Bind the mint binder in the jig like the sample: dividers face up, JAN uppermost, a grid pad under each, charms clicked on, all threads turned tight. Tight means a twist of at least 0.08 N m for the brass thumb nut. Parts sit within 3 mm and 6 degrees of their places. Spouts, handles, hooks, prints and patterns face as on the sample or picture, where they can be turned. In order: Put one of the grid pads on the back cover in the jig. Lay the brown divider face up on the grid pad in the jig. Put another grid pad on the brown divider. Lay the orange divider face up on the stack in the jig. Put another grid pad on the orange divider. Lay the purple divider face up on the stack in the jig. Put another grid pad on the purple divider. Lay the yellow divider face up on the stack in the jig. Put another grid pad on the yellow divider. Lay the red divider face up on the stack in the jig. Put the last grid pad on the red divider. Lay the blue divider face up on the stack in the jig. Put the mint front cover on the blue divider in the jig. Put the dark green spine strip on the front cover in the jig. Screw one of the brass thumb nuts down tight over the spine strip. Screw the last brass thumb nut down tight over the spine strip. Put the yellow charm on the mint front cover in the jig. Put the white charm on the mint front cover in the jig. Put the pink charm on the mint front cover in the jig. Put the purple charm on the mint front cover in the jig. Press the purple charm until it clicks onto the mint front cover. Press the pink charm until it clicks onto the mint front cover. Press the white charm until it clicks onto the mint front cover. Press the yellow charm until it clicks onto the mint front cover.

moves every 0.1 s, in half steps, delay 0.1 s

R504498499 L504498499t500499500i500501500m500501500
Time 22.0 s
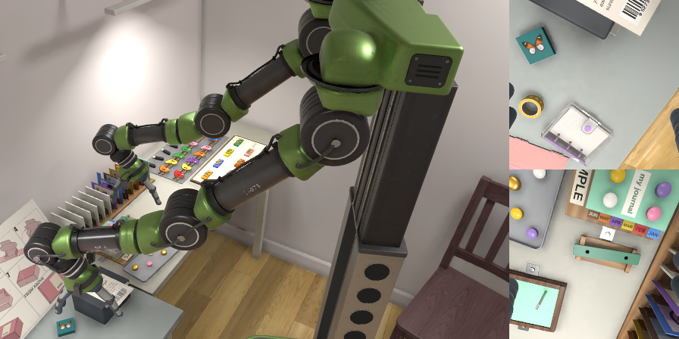C536 R422755553500600500400500507126t500425646i512574647m488574647e486669549 L415755443500600500600500493126t500575645i512426647m488426647e478669438

R509504499 L503498493499496503500t500491500i500509500m500509500
R516512499499500503500 L502500482501490504500t500488500i500512500m500512500
R530528498501500504500 L502502464500478507500t500489500i500511500m500511500
R547544497500500507500 L504504449500468510500t500489500i500511500m500511500
R563556496501500509500 L506504435497460514500t500489500i500511500m500511500
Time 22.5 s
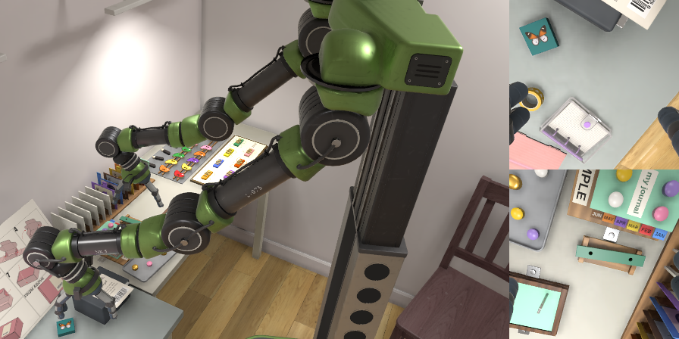C536 R426759553498600500400498507126t500425646i512574647m488574647e491673548 L414756438497600500600503503105t500562646i512439647m488439647e481671435

R574562495500500510500 L509502428499456516500t500489500i500511500m500511500
R584560495501500512500 L514500425499454516500t500489500i500511500m500511500
R591558495501500512500 L517498425500454514500t500489500i500511500m500511500
R594552496501500512500 L520496428500452514500t500489500i500511500m500511500
R598548493501500512500 L523494428499452513500t500489500i500511500m500511500
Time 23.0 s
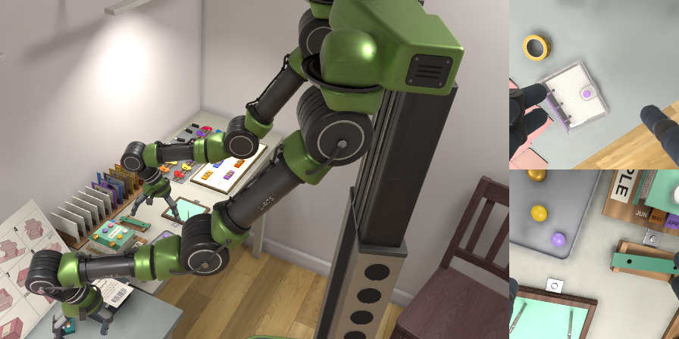C536 R440771552492600501401492507126t500425646i512574647m488574647e507684547 L415756425488599497594512531076t500547646i512454647m488454647e489678429

R600540494501500512500 L529490429499452513500t500489500i500512500m500512500
R603532494501500512500 L533488431501452512500t500488500i500512500m500512500
R606524495500500510500 L539486434501452512500t500488500i500512500m500512500
R608516494500500510500 L542484434501452512500t500487500i500513500m500513500
R608510494501500512500 L547480438502452511500t500487500i500513500m500513500
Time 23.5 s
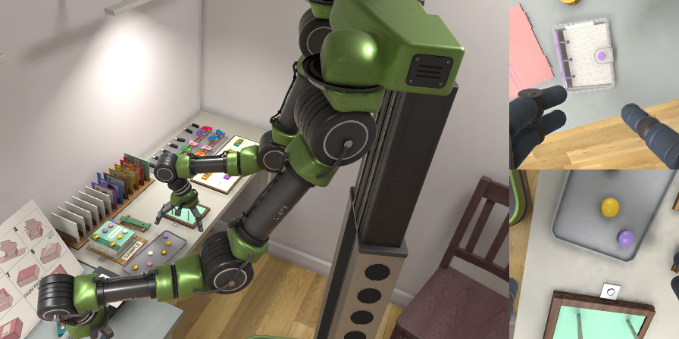C536 R460778550484599501402484507126t500425646i512574647m488574647e532694545 L421754410481598492577520561043t500530646i512471647m488471647e500684424

R608502494501500512500 L548478440504452512500t500487500i500513500m500513500
R608494494502500511500 L552476445504452512500t500494498i500505499m500505499
R608486494502500511500 L556474447505454511500t500481492i500515495m500515495
R606478495500500510500 L559470452504454509500t500495499i500504499m500504499
R604470496500500510500 L563468454506452508500t500485494i500512496m500512496
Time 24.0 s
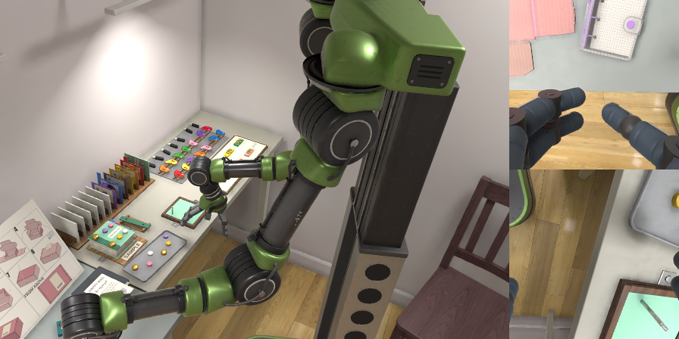C536 R482778549476597502403476507126t500425646i512574647m488574647e558696543 L431750398477597488550523583007t500511642i512487645m488487645e514690422

R601464496500500510500 L566464459506452508500t500507504i500496502m500496502
R599458495501500512500 L570462464507452510500t500506503i500497502m500497502
R596452495501500512500 L570460468507452510500
R594446496501500512500 L572456474508452509500
R590440496501500509500 L573454479510454510500
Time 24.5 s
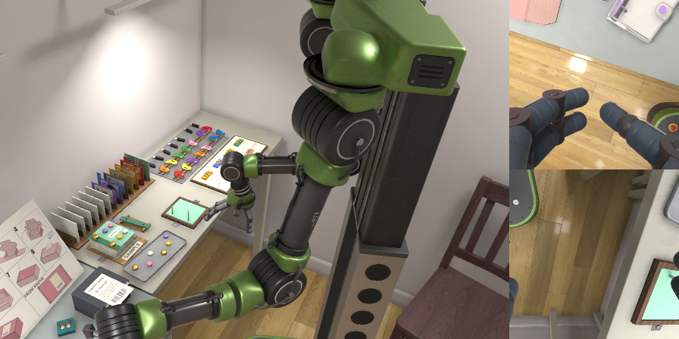C536 R504768547468595502406468507126t500425646i512574647m488574647e588688541 L446742389476596484514520597011t500514645i512487646m488487646e530694425

R585436497501500509500 L576450484510454510500
R577434495501500509500 L578448490511454509500
R570434496501500509500 L579444494511454509500
R561438497500500507500 L575446499511458509500
R549446498500500507500 L567448505510462508500
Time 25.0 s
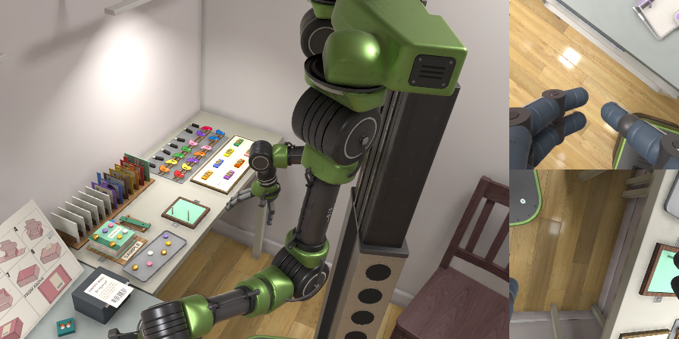C536 R519755546462593503408462506126t500425646i512574647m488574647e608678540 L461731386474595484481512598011t500515645i512486647m488486647e543696433

R538456498499500506500 L553456507509468506500
R526466499 L539466507508476504500
R517478500 L525478505505484504500
hold
hold
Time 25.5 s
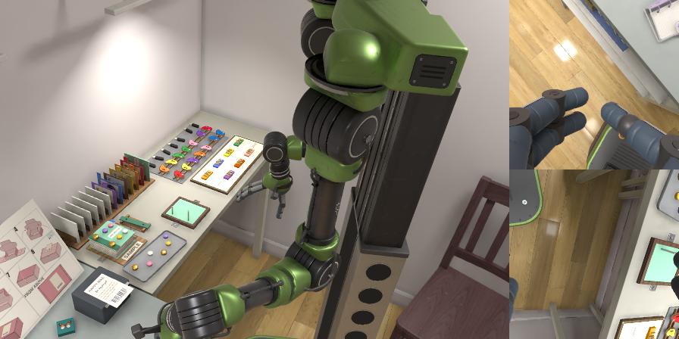C536 R525748546460592503409460506126t500425646i512574647m488574647e615672539 L469724387473595484465506594011t500515645i512486647m488486647e548696438

hold
hold
B501497497
B505490488
B509479475
B514469463
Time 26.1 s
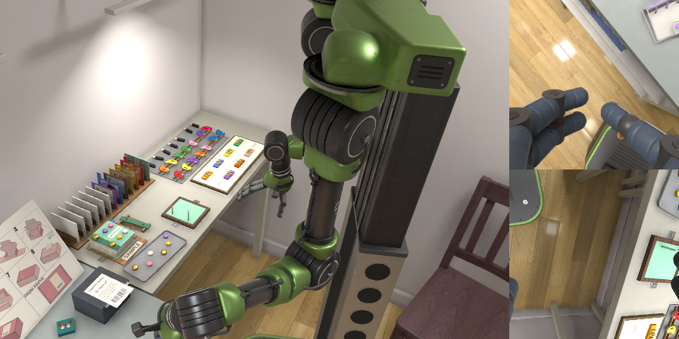C536 R525748549460591504409460508126t500425646i512574647m488574647e615672542 L466724392473595485467505594011t500515645i512486647m488486647e545696443

B517459453
L496498512 B520452444
B522446437
B523442432
B523440429
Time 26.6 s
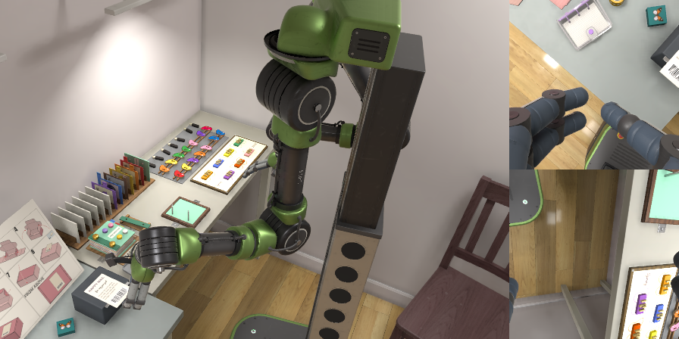C536 R530748579461592511412460525126t500425646i512574647m488574647e617672553 L444724436471595490485506599011t500515645i512486647m488486647e532696469

R504498499501500502500 B523440429
B523442431
B522445436
B520451442
B517458450
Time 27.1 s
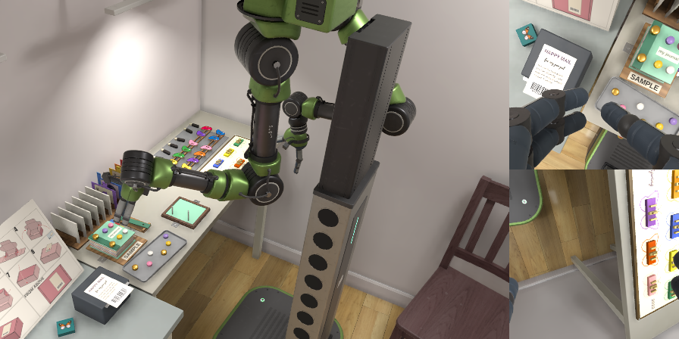C536 R549748624466591522423460549126t500425646i512574647m488574647e627671576 L426724510469595498513506599011t500515645i512486647m488486647e519696520

B514467460
B510476472
B506487484
hold
hold
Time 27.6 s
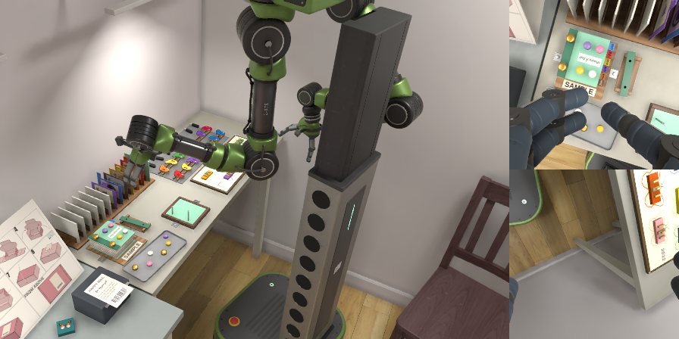C536 R561748639468591525429459557126t500425646i512574647m488574647e632671582 L425724541469595501524507597011t500515645i512486647m488486647e518696536

hold
hold
hold
hold
R502504503 L502502503
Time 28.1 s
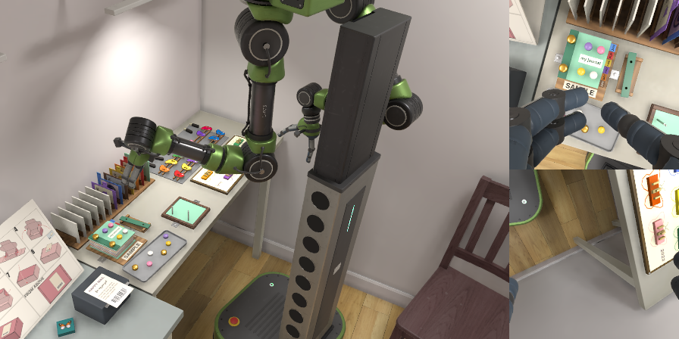C536 R560748638468591526429459557126t500425646i512574647m488574647e631671581 L424724539469595502524506597011t500515645i512486647m488486647e519696536

R500514500e500514500 L500514500e500514500
R499532498e500532500 L501532497e500532500
R499546498e500548500 L501548497e500548500
R500552500e499554498 L500554500e500554500
R501548502e501550497 L501546502e499552498
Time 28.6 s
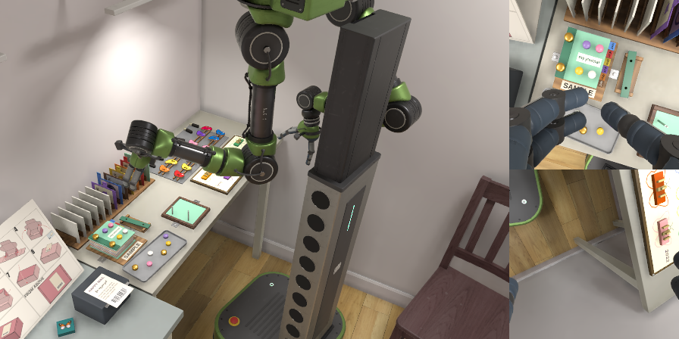C536 R560753638468591526429459557126t500425646i512574647m488574647e631675582 L425729539469595502524506597011t500515645i512486647m488486647e519699536

R501534502e502536499 L501530502e497536499
hold
hold
L500502500
R502500499
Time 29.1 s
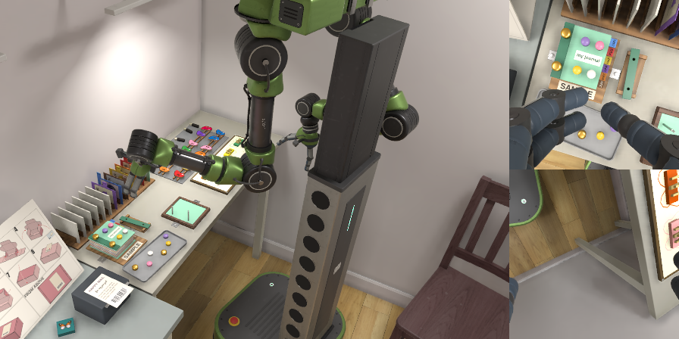C536 R560759638468591526429459557126t500425646i512574647m488574647e631682582 L425735539469595502524506597011t500515645i512486647m488486647e518706536

hold
hold
L480508499499502498500
L457518498499504496500
L422532496499506491500
L395544495496510488500
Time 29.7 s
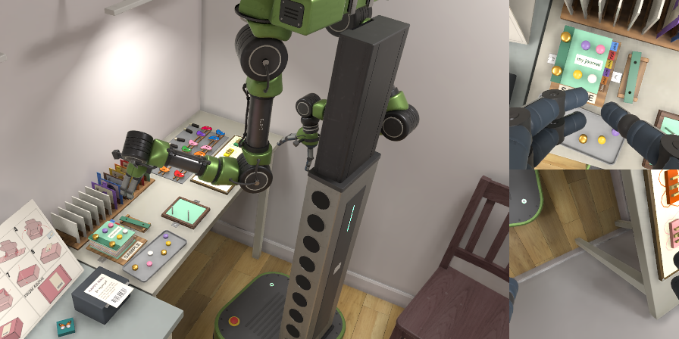C536 R561759638468591526429459557126t500425646i512574647m488574647e631682581 L419737539471596502526506596011t500515645i512486647m488486647e512707535

L375550494497512485500
L367552494497512485500
L365552494497512485500
L366552493495512486500
L367554494495512486500
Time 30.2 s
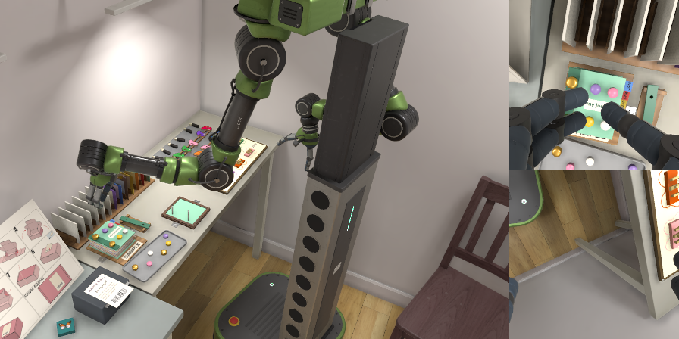C536 R560759638468591526429459557126t500425646i512574647m488574647e631682581 L392749538482598502535505594011t500515645i512486647m488486647e481701531

L370554495497512485500
L383548496497510485500
L400542496496510488500
L432538496
L462536497
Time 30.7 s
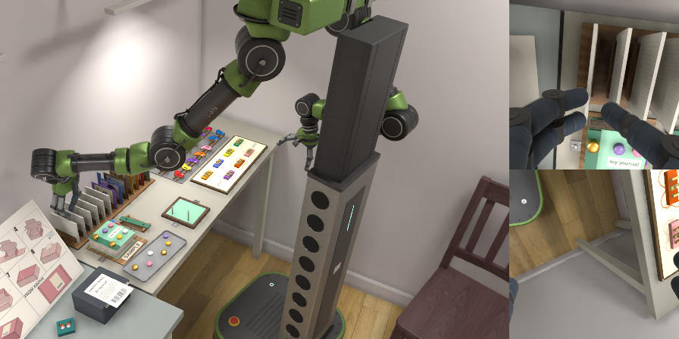C536 R560759638468591526429459557126t500425646i512574647m488574647e631682581 L370758537491600500541503591011t500515645i512486647m488486647e454686529

L486526500499502498500
hold
hold
hold
hold
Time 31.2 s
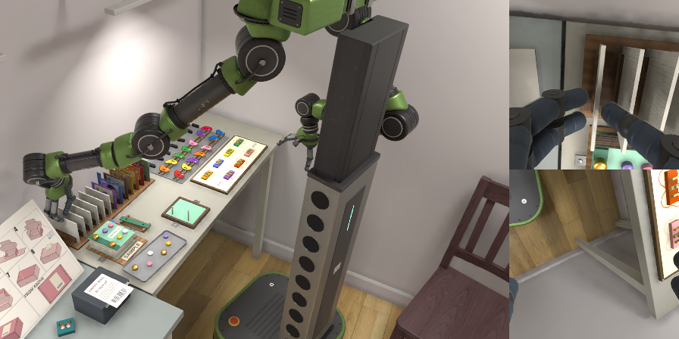C536 R560759638468591526429459557126t500425646i512574647m488574647e631682581 L366762537493600500543503590011t500515645i512486647m488486647e444676529

hold
hold
L504498499
R503500501 L506496498
hold
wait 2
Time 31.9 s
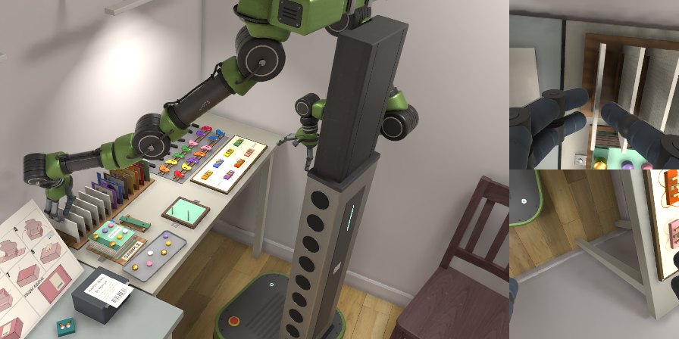C536 R560759638468591526429459557126t500425646i512574647m488574647e631682582 L367762537493600500543503590011t500515645i512486647m488486647e444677529

hold
L503506501
L503516501
L502522499
L502522499
hold
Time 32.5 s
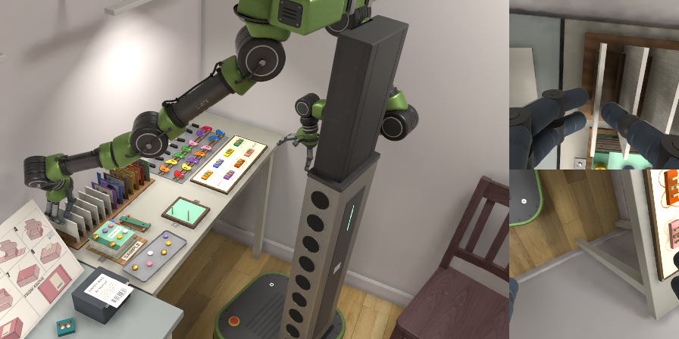C536 R560759638468591526429459557126t500425646i512574647m488574647e631682582 L367766537493600500543503590011t500515645i512486647m488486647e442674528

L503506501
hold
hold
hold
L504500502497500502500t500497500i500503500m500503500
L504502502493500505500t500495500i500505500m500505500
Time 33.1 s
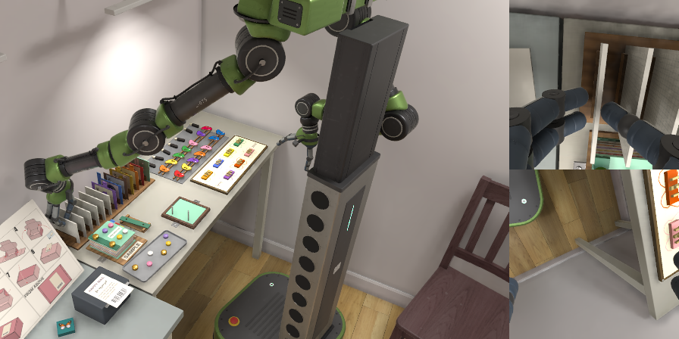C536 R560759638468591526429459557126t500425646i512574647m488574647e631682582 L367767537493600500543503590011t500515645i512486647m488486647e441673528

L505502504491500504500
L506500505489500505500t500495500i500505500m500505500
Lt500495500i500505500m500505500
L504498502t500499500i500501500m500501500
L503496501t500496498i500503498m500503498
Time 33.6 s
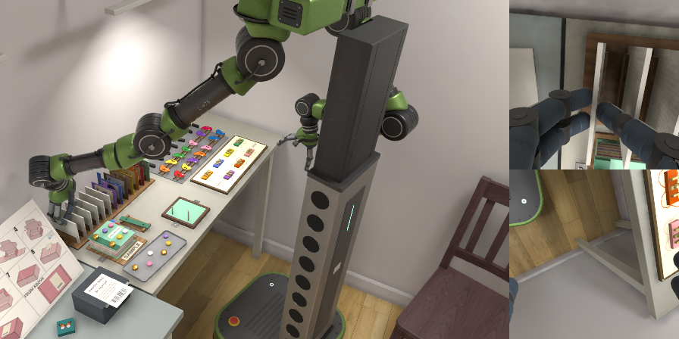C536 R560759638469591526429459557126t500425646i512574647m488574647e631682582 L367767538490599494543510590001t500510646i512491647m488491647e445678530

L503492501t500493496i500505497m500505497
L503476501t500491495i500507496m500507496
L504458499i500507497
L512436499497500502500i500507497m500507497
L525422497491500504500
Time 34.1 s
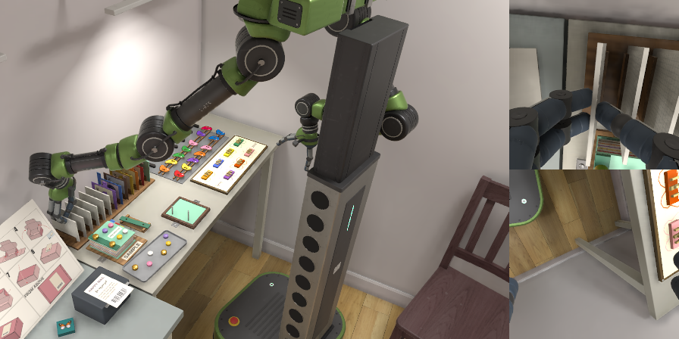C536 R560759638469591526429459557126t500425646i512574647m488574647e631682582 L367763538489599494543510590000t500508645i512492646m488492646e449682531

L555430496480500509500t500492497
L583448494469500514500
L606468492461500517500
L614480492458500520500
L616486500456500521500
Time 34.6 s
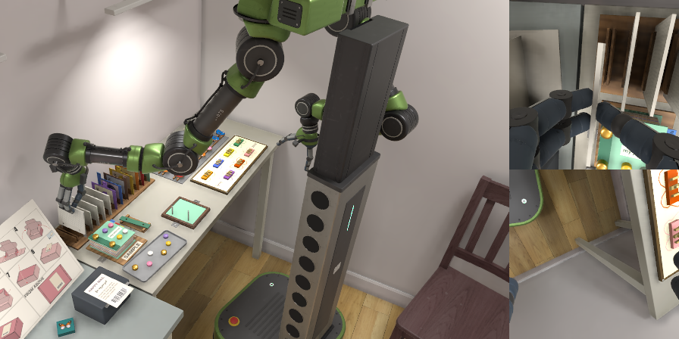C536 R560759638469591526429459557126t500425646i512574647m488574647e631682582 L380752536481595477541529586000t500509645i512492646m488492646e472698535

L616492510456500521500
L617500526456500521500
L617508543455500519500
L615516564458500520500
L611522576459500518500
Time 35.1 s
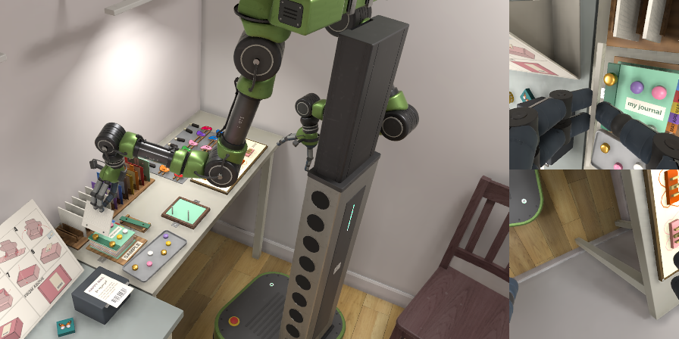C536 R560759638468591526429459557126t500425646i512574647m488574647e631682582 L403752539468580449535560572000t500509645i512492646m488492646e501706538

L610526585459500518500
L608528586459500518500
L609530588462500519500
L609530588462500519500
L609530588462500519500
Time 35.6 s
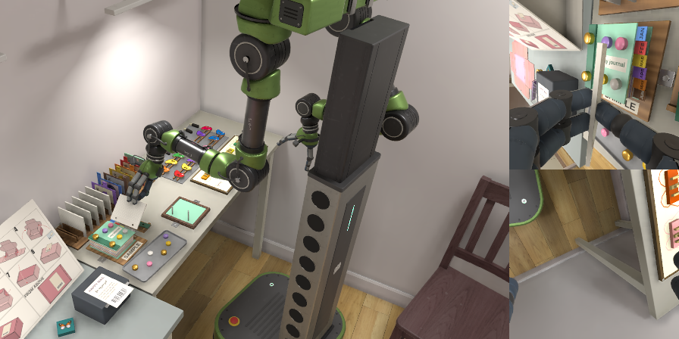C536 R560759638468591526429459557126t500425646i512574647m488574647e631682582 L423756554460559430526580554000t500509645i512492646m488492646e512707535

L609530588462500519500
L609530588462500519500
L608530586461500517500
L606528587461500517500
L604528584463498516500
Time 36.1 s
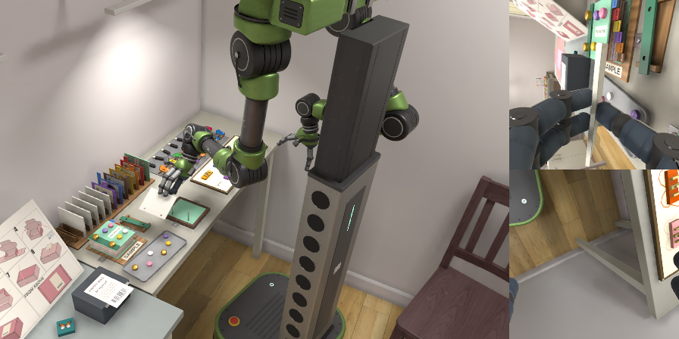C536 R560759638468591526429459557126t500425646i512574647m488574647e631682582 L448763574452529417513596526000t500509645i512492646m488492646e509706543

L594528576467498516500
L580530564472498512500
L556532542481498508500
L533532523
L514522510
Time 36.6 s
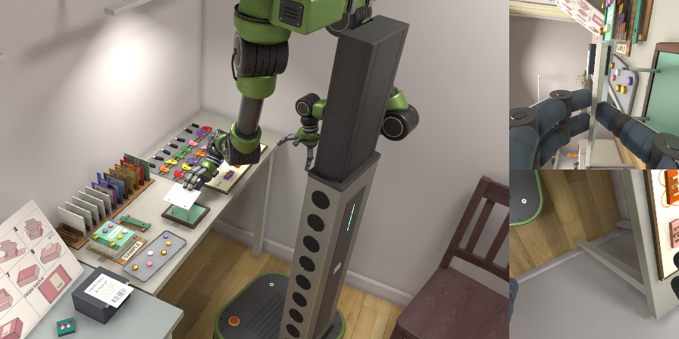C536 R560759638468591526429459557126t500425646i512574647m488574647e631682582 L463768586451507413503600506000t500509645i512492646m488492646e507703561

L504512502500500500500
hold
hold
hold
hold
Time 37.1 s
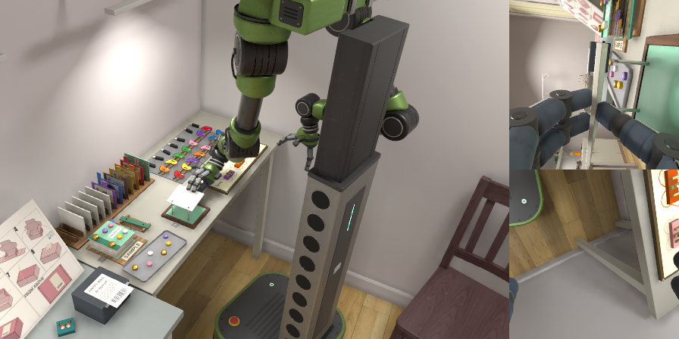C536 R560759638468591526429459557126t500425646i512574647m488574647e631682582 L465771588451505413502600505000t500509645i512492646m488492646e506701566

hold
L499502498
L496502498
hold
hold
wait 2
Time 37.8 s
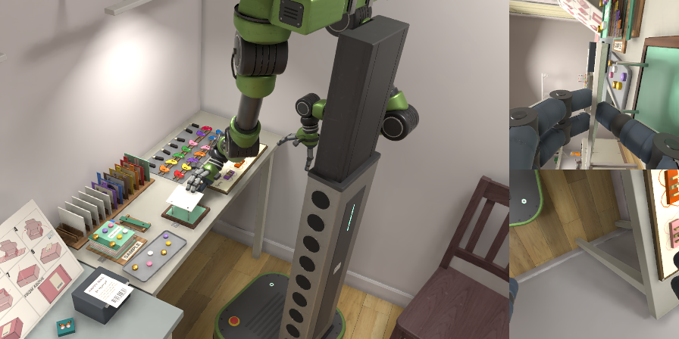C536 R560759638468591526429459557126t500425646i512574647m488574647e631682582 L465771588451505413502600505000t500509645i512492646m488492646e506701566

L502506499497500502500
L503510498492500503500
L503516498492500503500
L503518498
L501518497500500500500
L501516497504500499500
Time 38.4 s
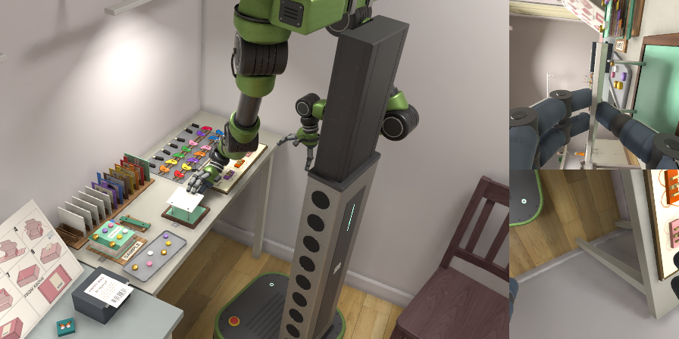C536 R560759638468591526429459557126t500425646i512574647m488574647e631682582 L465774587451501413501600501000t500509645i512492646m488492646e505698572

L499516496508500497500
L499512496509500496500
L501508497509500496500
hold
hold
